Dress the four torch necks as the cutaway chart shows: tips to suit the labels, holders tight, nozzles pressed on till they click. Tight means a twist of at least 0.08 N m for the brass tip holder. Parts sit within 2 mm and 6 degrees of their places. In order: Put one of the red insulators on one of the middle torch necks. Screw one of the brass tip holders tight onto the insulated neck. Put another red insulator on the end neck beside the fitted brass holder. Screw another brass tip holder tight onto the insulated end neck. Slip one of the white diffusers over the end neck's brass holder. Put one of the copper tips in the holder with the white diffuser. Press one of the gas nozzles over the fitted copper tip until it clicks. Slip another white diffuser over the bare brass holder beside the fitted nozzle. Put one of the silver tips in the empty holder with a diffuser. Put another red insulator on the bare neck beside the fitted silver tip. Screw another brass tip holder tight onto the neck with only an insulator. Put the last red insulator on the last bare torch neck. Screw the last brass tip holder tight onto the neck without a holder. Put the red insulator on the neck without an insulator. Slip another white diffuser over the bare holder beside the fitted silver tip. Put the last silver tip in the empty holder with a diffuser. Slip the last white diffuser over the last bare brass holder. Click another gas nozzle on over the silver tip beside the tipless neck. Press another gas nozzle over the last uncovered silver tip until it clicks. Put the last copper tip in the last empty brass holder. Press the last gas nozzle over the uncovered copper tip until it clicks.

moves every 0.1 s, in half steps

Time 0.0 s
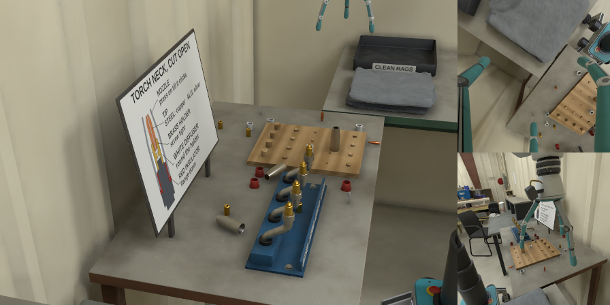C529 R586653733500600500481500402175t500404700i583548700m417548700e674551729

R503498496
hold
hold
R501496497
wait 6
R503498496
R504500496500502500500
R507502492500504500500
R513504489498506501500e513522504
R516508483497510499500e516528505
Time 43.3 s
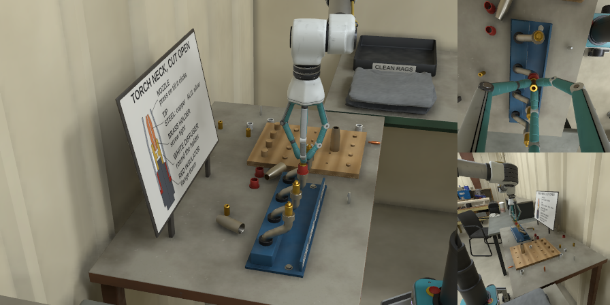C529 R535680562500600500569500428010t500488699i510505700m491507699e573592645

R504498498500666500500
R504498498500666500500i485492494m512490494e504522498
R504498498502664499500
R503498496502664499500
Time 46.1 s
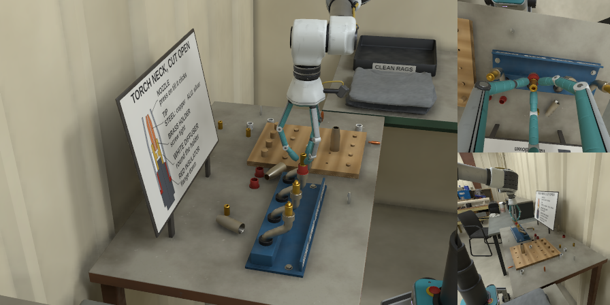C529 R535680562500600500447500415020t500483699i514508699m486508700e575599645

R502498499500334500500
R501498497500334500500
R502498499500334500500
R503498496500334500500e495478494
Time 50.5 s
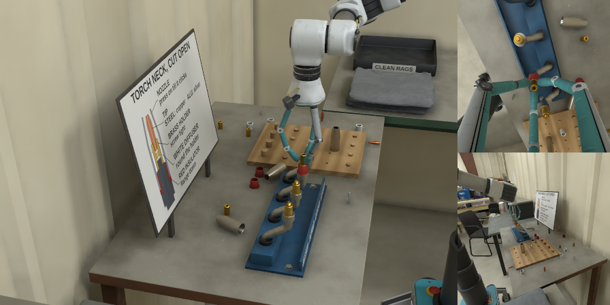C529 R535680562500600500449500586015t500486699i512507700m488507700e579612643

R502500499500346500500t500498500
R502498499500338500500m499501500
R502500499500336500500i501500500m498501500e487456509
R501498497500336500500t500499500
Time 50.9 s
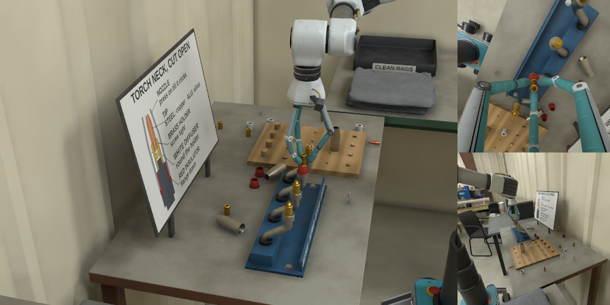C529 R535681562500600500401500516018t500485699i513508700m486508700e577606644

R501498497500336500500
R502498499500336500500
R502498499500336500500
R502498499500334500500e491468500
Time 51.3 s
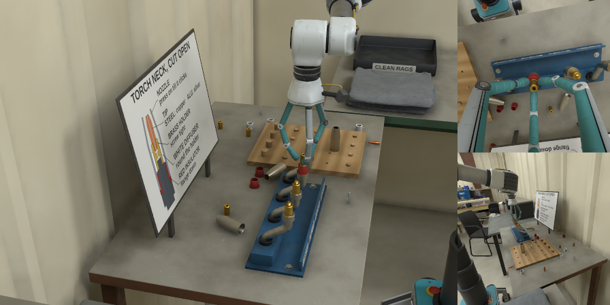C529 R535681562500600500425500434019t500484699i514508700m486508700e575601645

R503498496500334500500
R501498497500334500500
R503498496500334500500
R502498499500336500500e493474495
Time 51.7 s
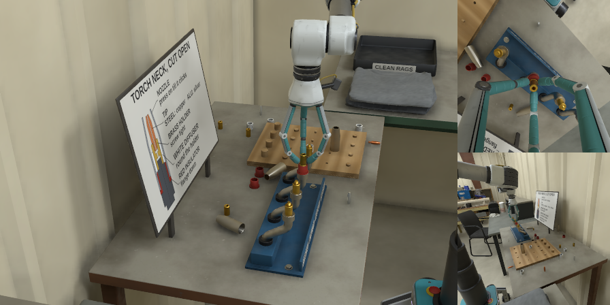C529 R535681562500600500505500400020t500484699i514508700m486508700e574596645

R503498496500336500500
R501498497500336500500
R501498497500334500500e495478494
R502498499500334500500
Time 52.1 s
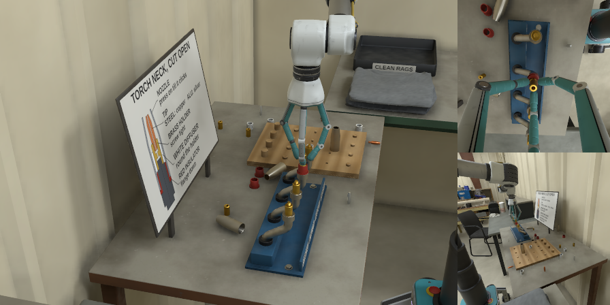C529 R535681562500600500581500441020t500484699i514508700m486508700e574592645

R502498499501334502500
R502498499501334502500e496480496
R503498496500334500500t500502501i497498500m503498500
R503498496500334500500t500504501i495497500m505497500
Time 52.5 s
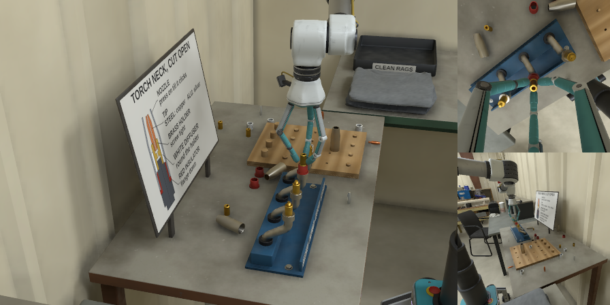C529 R535681562500600500596500526016t500485700i512507700m487507700e573589644

R501498497500344500500t500505500m505497500e497484495
R502498499500384500500t500506500i499500500m505497500
Rt500504498i496497498m504498498
Rt500507497i491493496m510496496
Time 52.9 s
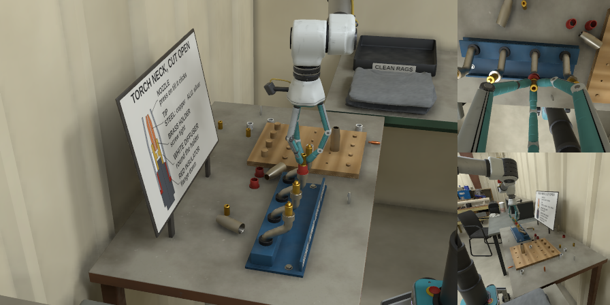C529 R535681562500600500565500576011t500488700i510507700m489505700e573587644

Rt500509496i489491495m512495495
Rm511496496
Ri490492496
R501498497500506500500t500510497i488491495m513495495
R501498497500546500500t500511496i487490494m514494494
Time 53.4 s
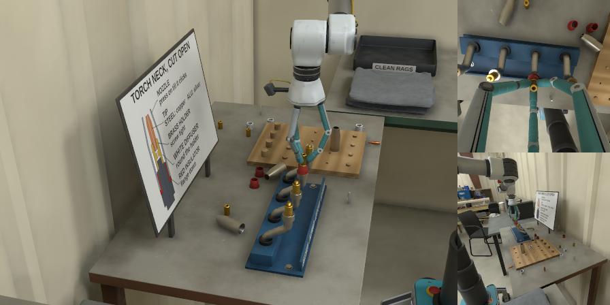C529 R535681562500600500564500577010t500489699i510507700m490505700e573587644

R501498497500590500500m515494494
R502498499500626500500e501510502
R502498499500644500500i485492494
R502498499500650500500t500512496i482492493m514489494
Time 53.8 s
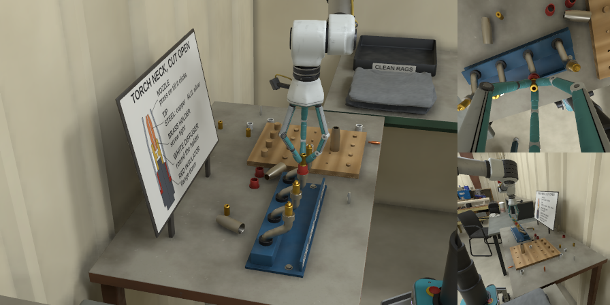C529 R535681562500600500595500532010t500489699i511505700m492507699e573588644

R504498498500652500500t500513495i480491492m516488492
R504498498502652499500t500515495i479490491m518487492e503514501
R504498498502654499500
R503498496502654499500i479491491m518487491
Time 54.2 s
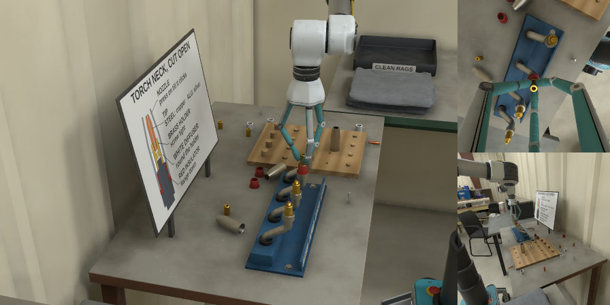C529 R535681562500600500588500452009t500489699i510505699m491507699e573591645

R504498498500654500500
R504498498500652500500
R504498498500652500500e504522498
R503498496500654500500
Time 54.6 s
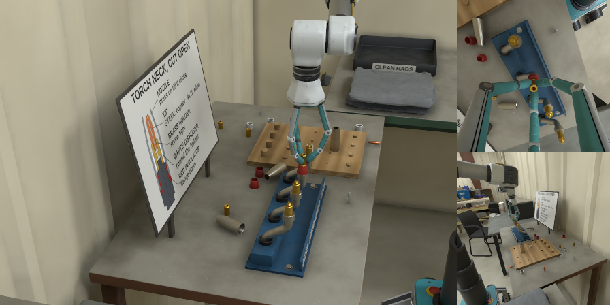C529 R535681562500600500524500403009t500489699i509505699m491506699e574595645

R503498496502654499500
R503498496500654500500e504524496
R503498496500652500500
R502498499500652500500
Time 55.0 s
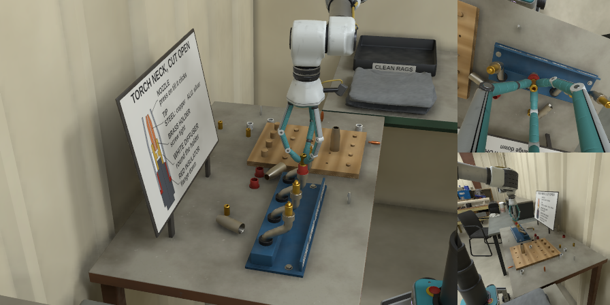C529 R535681562500600500445500417009t500489699i509506699m491506699e575598645

R502498499500654500500e505526497
R502498499500654500500
R501498497502654499500
R503498496500654500500i479491492m518486491
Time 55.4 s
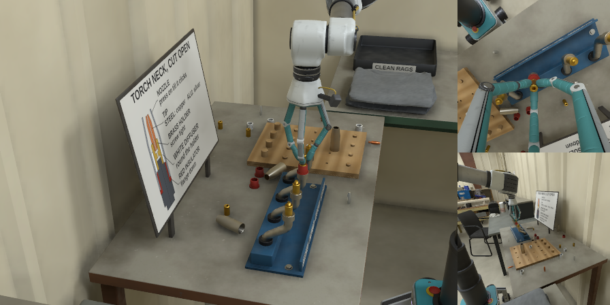C529 R535681562500600500401500485009t500489699i509506699m491506699e576603645

R501498497502654499500e510532493
R504498498501652502500
R502498499501646502500t500511496i485492494m514490494
R502498499501614502500t500504499i495497498m505497498
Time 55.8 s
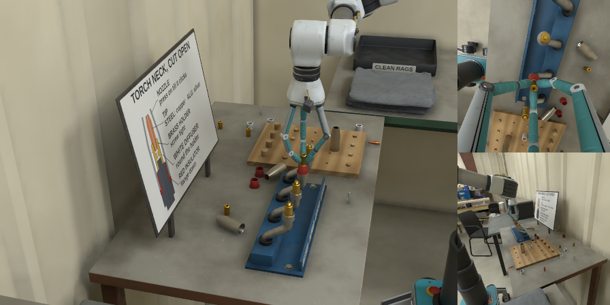C529 R535681562500600500421500562009t500489699i509507700m490505699e578608644

Rt500499500i501499500m500501500
R502498499500492500500t500499500i501500500m499502500e497492499
R501498497500422500500t500498500i501501500m498501500e490474503
R501498497500372500500t500498500i501501500m498501500
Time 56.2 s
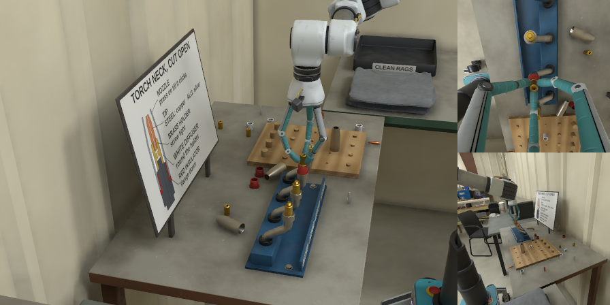C529 R535681562500600500430500572014t500487700i511508700m488507700e578609644

R504500498500348500500t500501500i497497500m503498500
R502498499500338500500t500501500i495496500m504497500e487458504
R503498496500344500500t500501500m505497500
R500498496500384500500t500504499i495496497m505498498
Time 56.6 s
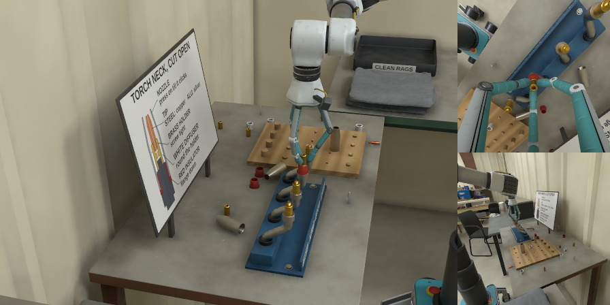C529 R535681563500600500400500497012t500487700i510508701m489505700e576603645

R499498494500432500500t500510497i489491494m511495495
Rt500514495i485487492m517493492
Rt500511496i488489494m514495494
Rm514495494
